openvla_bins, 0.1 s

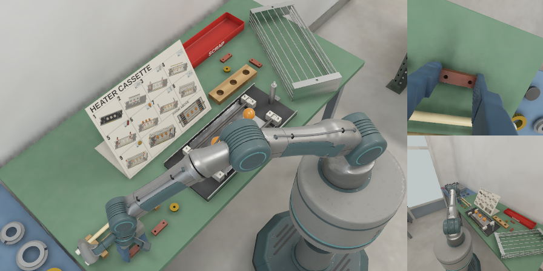R -235 370 1375, -7 64 76, -67 53 -51, 55. Base. Camera 1347, -2 -58 -82

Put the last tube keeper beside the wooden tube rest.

128 128 128 128 128 128 198 128 128 128
